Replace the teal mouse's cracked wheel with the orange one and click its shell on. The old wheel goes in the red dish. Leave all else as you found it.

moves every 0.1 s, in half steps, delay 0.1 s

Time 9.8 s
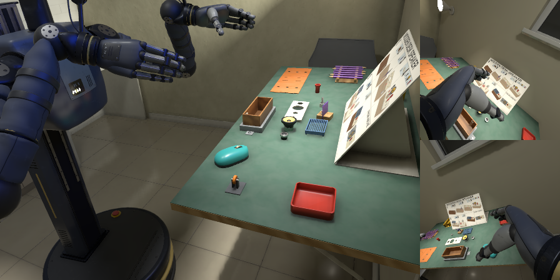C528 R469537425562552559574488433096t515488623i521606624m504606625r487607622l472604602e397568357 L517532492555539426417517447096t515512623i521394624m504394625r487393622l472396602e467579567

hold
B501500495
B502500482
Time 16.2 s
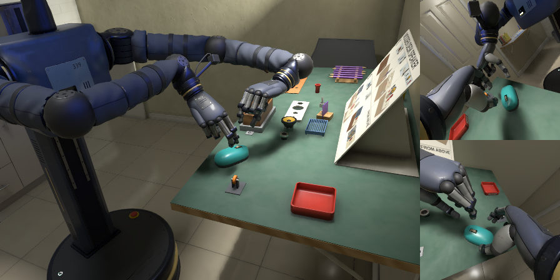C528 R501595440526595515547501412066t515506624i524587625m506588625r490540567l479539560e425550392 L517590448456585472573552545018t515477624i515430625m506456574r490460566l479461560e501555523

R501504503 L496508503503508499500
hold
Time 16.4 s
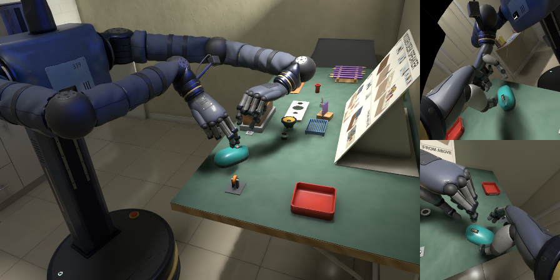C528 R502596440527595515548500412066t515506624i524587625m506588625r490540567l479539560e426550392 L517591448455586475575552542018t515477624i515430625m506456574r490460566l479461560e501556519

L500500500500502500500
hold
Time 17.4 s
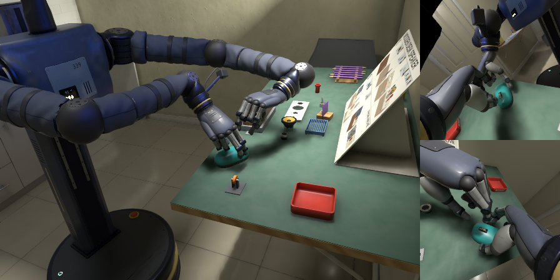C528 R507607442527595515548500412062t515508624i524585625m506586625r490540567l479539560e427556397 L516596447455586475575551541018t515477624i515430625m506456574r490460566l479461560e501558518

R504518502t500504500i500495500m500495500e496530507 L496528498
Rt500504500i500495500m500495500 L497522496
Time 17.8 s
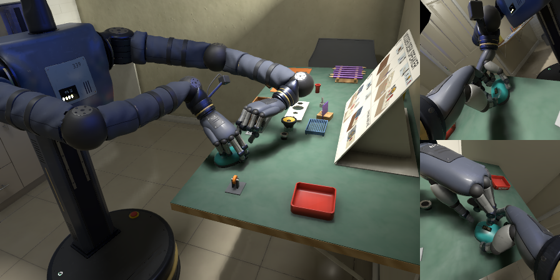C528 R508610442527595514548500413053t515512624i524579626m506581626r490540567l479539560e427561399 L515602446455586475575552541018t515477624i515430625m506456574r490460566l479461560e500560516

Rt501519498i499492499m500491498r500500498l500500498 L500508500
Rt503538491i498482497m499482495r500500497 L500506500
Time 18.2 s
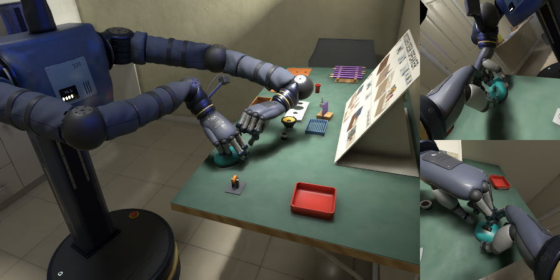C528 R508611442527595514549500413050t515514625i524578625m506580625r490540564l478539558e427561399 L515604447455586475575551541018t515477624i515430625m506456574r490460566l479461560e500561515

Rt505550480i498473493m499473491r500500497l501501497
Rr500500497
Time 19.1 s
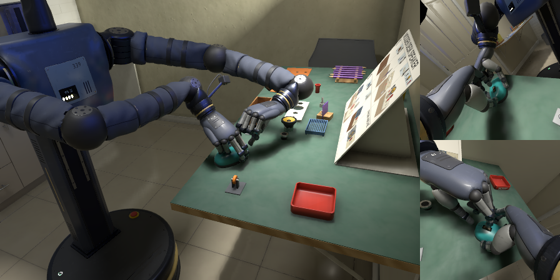C528 R508611442527595514548500412049t516515624i525578625m507580625r490541558l478541552e427561399 L515604447455586475575551541018t515477624i515430625m506456574r490460566l479461560e500561515

L500514500
L500516500
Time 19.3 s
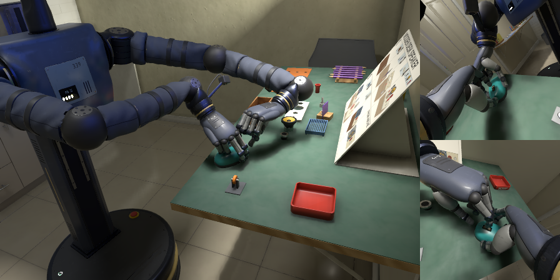C528 R508611442527595514548500412049t516515624i525578625m507580625r490541557l478542552e427561399 L515605447455586475575551541018t515477624i515430625m506456574r490460566l479461560e500562515

Rr499501499l500500499 L502518501
L504518505
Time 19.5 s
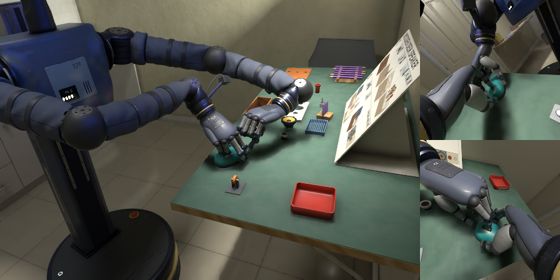C528 R508611442527595514548500412049t516515624i525578625m507580625r490541557l478542551e427561399 L515607447455586475575552541019t515477624i515430625m506456574r490460566l479461560e500562515

R500498500 L506520505
R502496501 L506522505
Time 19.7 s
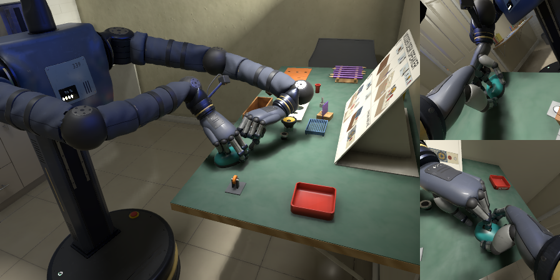C528 R508610442527595514548500412049t516515624i525578625m507580625r490542556l478542551e427561399 L516608447455585475575552541021t515477624i514424626m506456574r490460566l479461560e500563514

R503492499 L504524505i501508500
R503486499 L504526505i501512499
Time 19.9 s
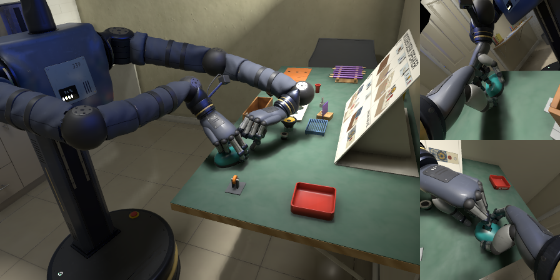C528 R508610442527595514548500412049t515515624i525578625m507580625r490542556l478542551e427561399 L517608448454585474575553541024t515477624i514420626m506456574r490460566l479461560e500564513

R503482499 L503528504i502516499
R503478499501500498500 L501528503i502519499
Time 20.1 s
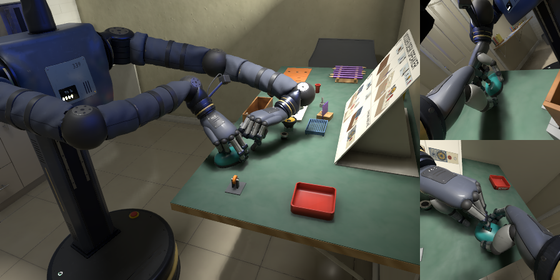C528 R508609442527595514548500412049t514515624i525578625m507580625r490542556l478542551e427561399 L517609448454585474574553540025t515477624i513417626m506456574r490460566l479461560e499564512

L502528501i503522498
L502528501i503525497
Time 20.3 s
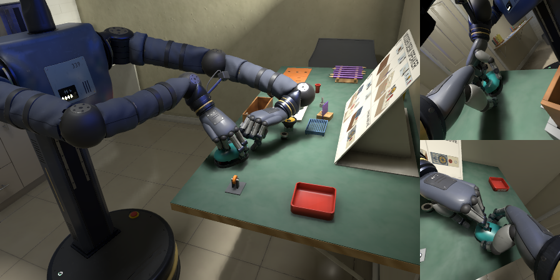C528 R508608443527595515548500412049t514515624i525577625m507580625r490542556l478542551e427560399 L517609448453584473574554540025t515476624i513417626m506456574r490460566l479461560e499564511

Lt500501500i504528497
Li504530496
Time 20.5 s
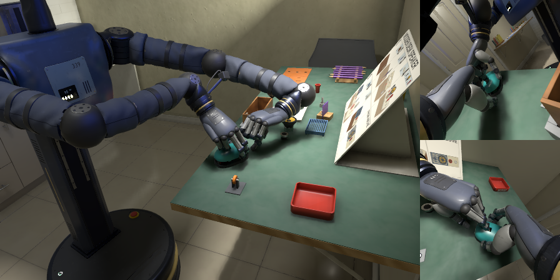C528 R508608442527595515548500412049t514515624i525577625m507580625r490542556l478542551e427560399 L517609448453584473574554540025t515476624i513417626m506456574r490460566l479461560e499565510

Li505532495
Li505534494
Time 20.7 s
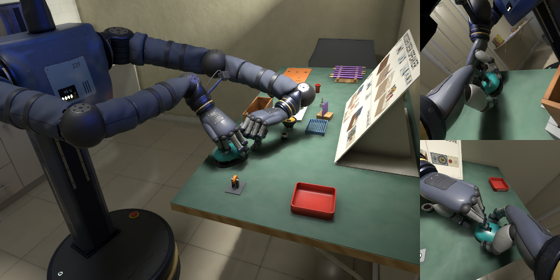C528 R508608442527595515548500412049t514515624i525577625m507580625r490542556l478542551e427560399 L517609448453584473574554540025t515477624i513418626m506456574r490460566l479461560e499565510

R503498499 Li505535493
Li505537492
R503500499 L498514499i505537491
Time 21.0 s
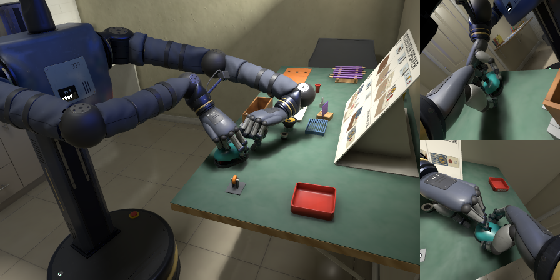C528 R508607443527595515548500412049t514515624i525577625m507580625r490542556l478542551e427560399 L517609448453584473574555539024t515477624i513420626m506456574r490460566l479461560e499565510

R501504498t506549481r500501500 L487486491i506537491
R498506499 L488452492
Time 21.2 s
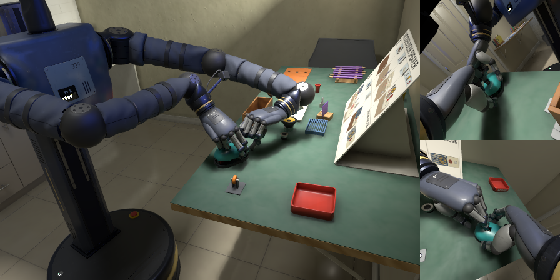C528 R508607443527595515548500412049t515515624i525577625m507580625r490542556l478542551e427560399 L516607447453584474574554540020t515477624i514428626m506457574r490460566l479461560e499564511

L500418500i504524491
R497490496 L504410505499498493500i500504498
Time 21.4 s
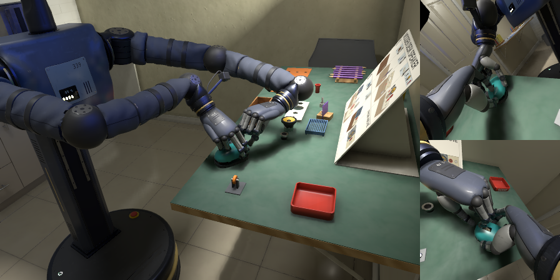C528 R508608442527595515548500412049t516515624i525577625m507579625r490543556l478542551e427560399 L515601446454585475575552541007t515477624i519453619m506456574r490460566l479461560e500562515

R498466499 L502440505497496487500i497481507
R488450487 L498468504497494480500i496476508
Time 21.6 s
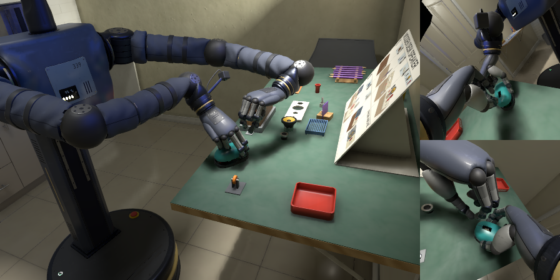C528 R508606442527595515548500412049t516515624i525577625m507579625r490543556l478542551e427560399 L516592447457587474576550541007t515477624i518454618m506456574r490460566l479461560e501557519

R472444468e485468454 L490480497492494476500i497480505
R457456444e471474434 L479488492491494473500
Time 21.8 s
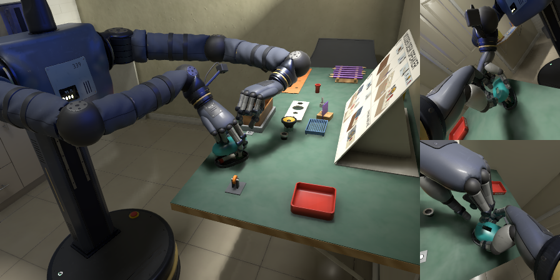C528 R506600440527595515548500412049t516515624i525577625m507579625r490543556l478542551e427558397 L516589447465589472579544542016t515477624i516436625m506456574r490460566l479461560e501555523

R444474429e457490422 L472504488493494474500
R438490424e449496420 L472516488493494474500
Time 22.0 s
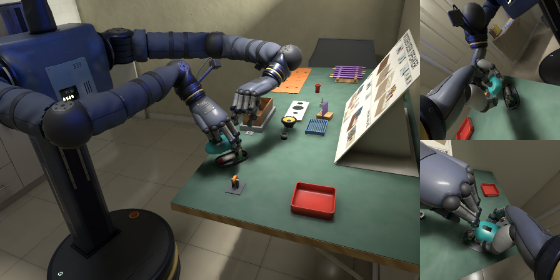C528 R501596434527595515548500412049t516515624i525577625m507579625r490543556l478542551e424554390 L514589446476592468582537543019t515477624i515431625m506456574r490460566l479461560e501553529

R438496424 L478526491493492474500i500499500
R440496424 L485530495493492474500
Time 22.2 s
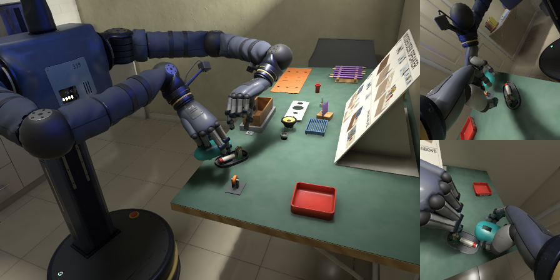C528 R494595425528595515548500412049t516515624i525577625m507579625r490543556l478542551e418554381 L511591444486593465585530544019t515477624i515430625m506456574r490460566l479461560e500553534

R438494424 L489530499494494477500
R444494429e434494440 L493524501494496481500
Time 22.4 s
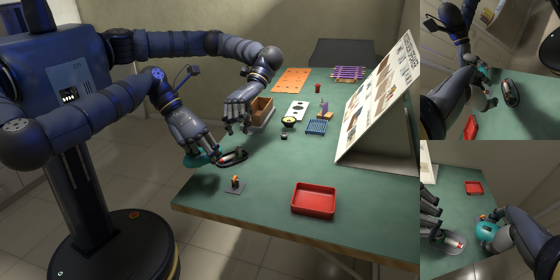C528 R487594417527595515548500412049t516515624i525577625m507579625r490543556l478542551e411554372 L510595444496593463586522546019t515477624i515430625m506456574r490460566l479461560e500553538

R454496441 L496518500495498484500
R465496458 L499514502496498489500
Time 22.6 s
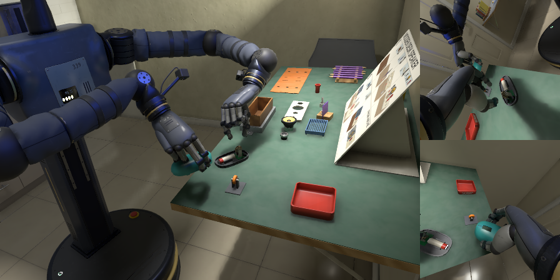C528 R481594409528595515548500412049t516515624i525577625m507579625r490543556l478542551e403554365 L510597444503592461587517547019t515477624i515430625m506456574r490460566l479461560e499553541

R478498473 L499510502498498495500
R488500485 L500506500499498497500
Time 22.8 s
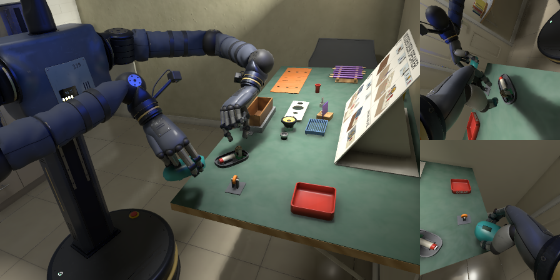C528 R478593405527595515548500412049t516515624i525577625m507579625r490543556l478542551e398554361 L510598444506591460587515547019t515477624i515430625m506456574r490460566l479461560e498554543

R495500493 L500504500
hold
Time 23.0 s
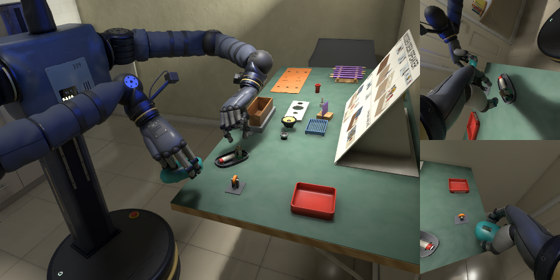C528 R477593403527595515548500412049t516515624i525577625m507579625r490543556l478542551e396554360 L510599444507591460587514548019t515477624i515430625m506456574r490460566l479461560e498554543

hold
hold
L500512500
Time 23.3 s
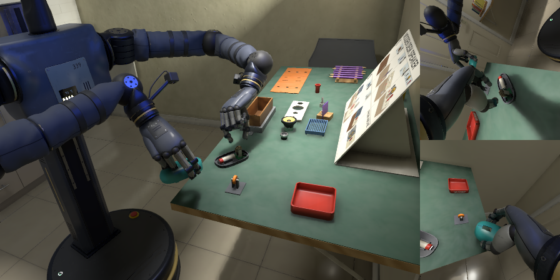C528 R477593403527595515548500412049t516515624i525577625m507579625r490543556l478542551e396554360 L510599444507591460587514548019t515477624i515430625m506456574r490460566l479461560e498554543

L500524500501500498500
L500532500
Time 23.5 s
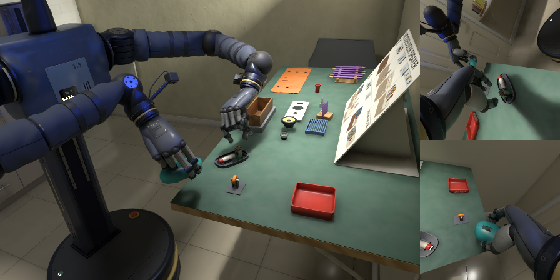C528 R477593403527595515548500412049t516515624i525577625m507579625r490543556l478542551e396554360 L510600444507591460587514548019t515477624i515430625m506456574r490460566l479461560e498554543

L500532500t500496500i500504500e500506496
L498526499t500495500e500500500
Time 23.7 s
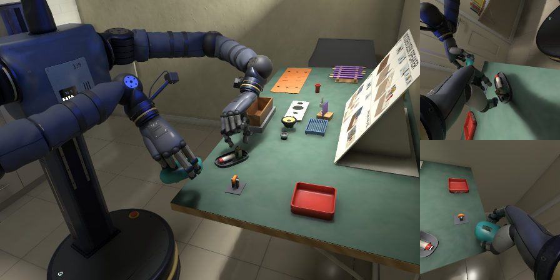C528 R477593403527595515548500412049t516515624i525577625m507579625r490543556l478542551e396554360 L510603444508591460587513548019t515477624i515430625m506456574r490460566l479461560e498555543

L498516499i500504500e500502500
L500508500t500496500i500505500
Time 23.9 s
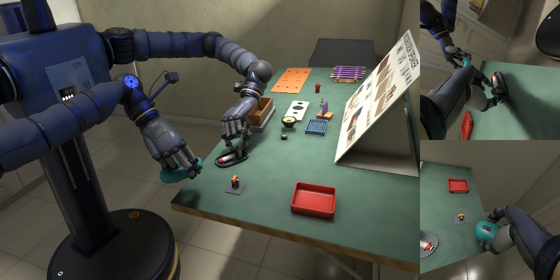C528 R477593403527595515548500412049t516515624i525577625m507579625r490543556l478542551e396554360 L510607444508591460587513548015t515474624i515432625m506456574r490460566l479461560e498555543

Lt500496500
Lt500496500i500505500
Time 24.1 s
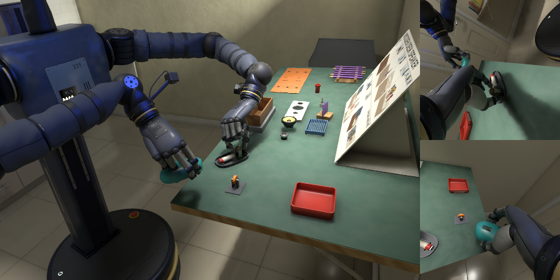C528 R477593403527595515548500412049t516515624i525577625m507579625r490543556l478542551e396554360 L510608444508591460587513548012t515472624i515434625m506456574r490460566l479461560e498556543

Lt500501500i500501500
Lt501496499i501506499m500500499r500500499l500500499
Lt501491497i502510497m500500497r500500497l501500497
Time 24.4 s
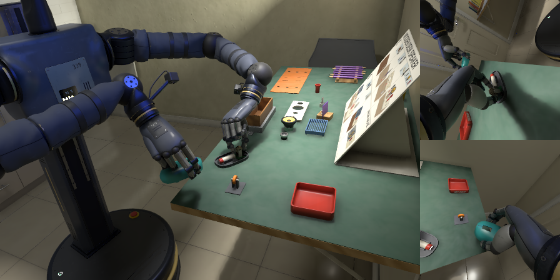C528 R477593403527595515548500412049t516515624i525577625m507579625r490543556l478542551e396554360 L510608444508591460587513548010t515471625i515436626m506456574r490460566l479461560e498556543

Lt501487496i502512496
Lm500500497r500500497l501499497
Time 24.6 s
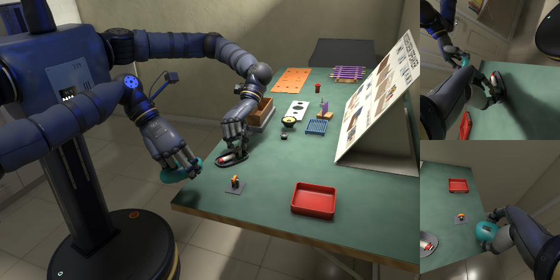C528 R477593403527595515548500412049t516515624i525577625m507579625r490543556l478542551e396554360 L510608444508591460587513548008t515470624i516437626m506456573r490460565l479461558e498556543

Lt501487497i501512496m500500497r500500497
L500498500m500500497r500500497l500500498
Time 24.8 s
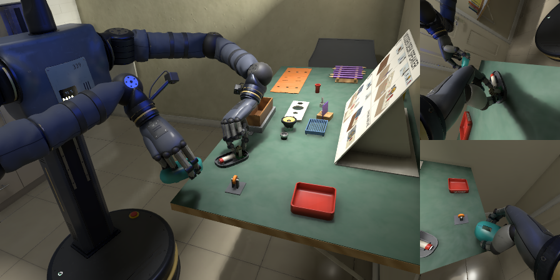C528 R477593403527595515548500412049t516515624i525577625m507579625r490543556l478542551e396554360 L510608444508591460587513548008t515470624i516438625m506456571r490460563l479461556e498556543

L500484500500494500500m500500497r500500497l500500498
L502464496497488501500m500500497r500500497l500500498
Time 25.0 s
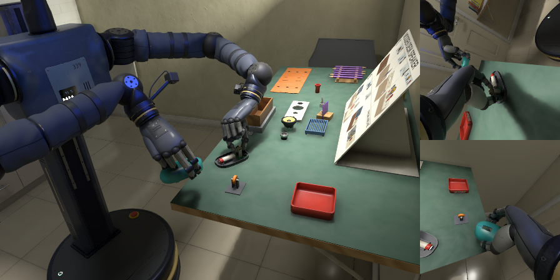C528 R477593403527595515548500412049t516515624i525577625m507579625r490543556l478542551e396554360 L510608444508591460587513548008t515470624i515438625m506456569r490460561l479460555e498556543

L513450475497480501500
L531446448496474503500m500500497r500499498l500499498
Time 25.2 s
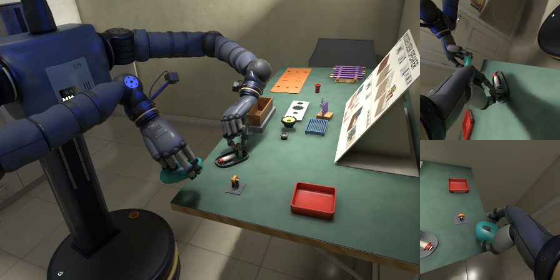C528 R477593403527595515548500412049t516515624i525577625m507579625r490543556l478542551e396554360 L510604443509591460584514552008t515470624i515438625m506456567r490460559l479460554e498555544

L545464424495470502500
L554488411495468502500
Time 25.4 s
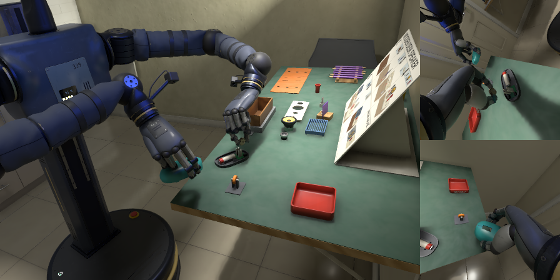C528 R477593404527595515548500412049t516515624i525577625m507579625r490543556l478542551e396554360 L513598438513591460579515559008t515470624i515438625m506456566r491460558l479460553e499553541

L556500407495468502500m500499498r499499499l500499499
L557500406495468502500
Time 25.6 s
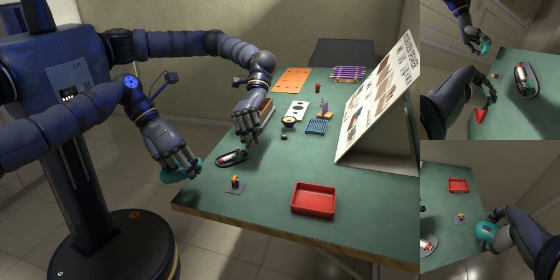C528 R477593403527595515548500412049t516515624i525577625m507579625r490543556l478542551e396554360 L519596428517590460571517568008t515470624i515438625m507456564r491459557l479459552e500553534

L557500406496466500500
L557502406496466500500r500499499
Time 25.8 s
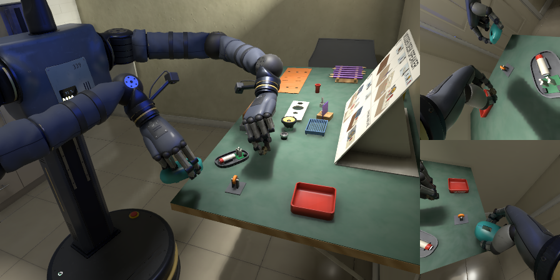C528 R477593403527595515548500412049t516515624i525577625m507579625r490543556l478542551e396554360 L526596418520590461562519576008t515470624i515438625m507455563r490458557l478458551e502553525

L557502406496468500500
L557502406496468500500
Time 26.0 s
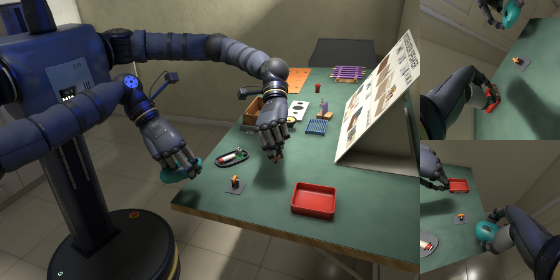C528 R477593403527595515548500412049t516515624i525577625m507579625r490543556l478542551e396554360 L532596408525589462552521583008t515470624i515438625m507455563r490458557l478458551e502553515

L552506414496470500500
L543514428496474500500
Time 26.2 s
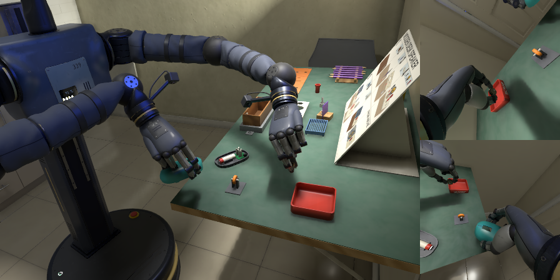C528 R477593403527595515548500412049t516515624i525577625m507579625r490543556l478542551e396554360 L539596397528589464541523588008t515470624i515438625m507455563r490458556l478458551e500553504

L529520452496480498500
L517522475498488499500
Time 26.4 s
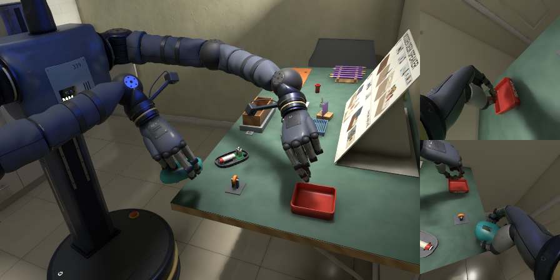C528 R477593403527595515548500412049t516515624i525577625m507579625r490543556l478542551e396554360 L544597389531589466532524591008t515470624i515438625m507455563r490458556l478458551e498553494

L509516491498494499500
L502508496498496499500
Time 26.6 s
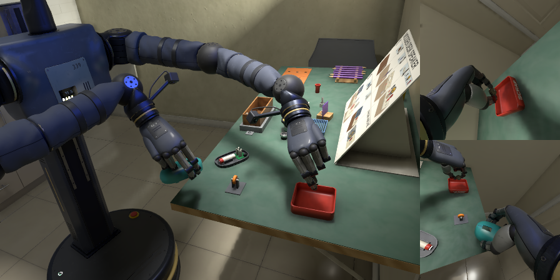C528 R477593403527595515548500412049t516515624i525577625m507579625r490543556l478542551e396554360 L546600386533588467528525593008t515470624i515438625m507455563r490458556l478458551e496555489

L500504500
hold
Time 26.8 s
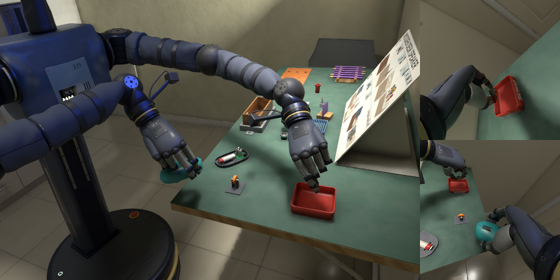C528 R477593403527595515548500412049t516515624i525577625m507579625r490543556l478542551e396554360 L546601386534588466527525593008t515470624i515438625m507455563r490458556l478458551e496555489

hold
hold
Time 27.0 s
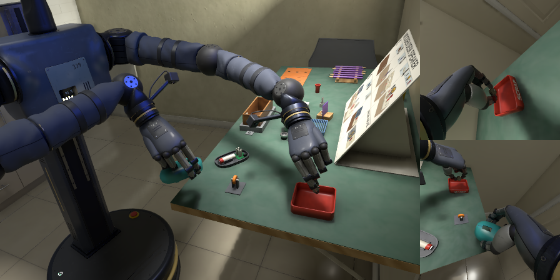C528 R477593403527595515548500412049t516515624i525577625m507579625r490543556l478542551e396554360 L546601386534588467526525593008t515470624i515438625m507455563r490458556l478458551e496555489

L500512500
L500526500503502499500
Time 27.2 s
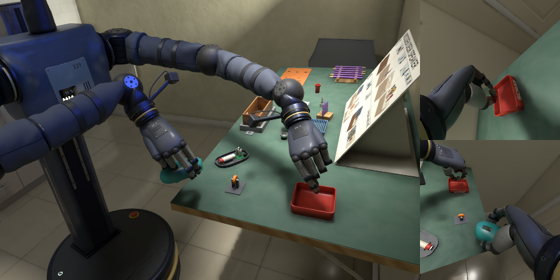C528 R477593403527595515548500412049t516515624i525577625m507579625r490543556l478542551e396554360 L546601386534588467526525593008t515470624i515438625m507455563r490458556l478458551e496555489

L498534499
L498532499500500500500
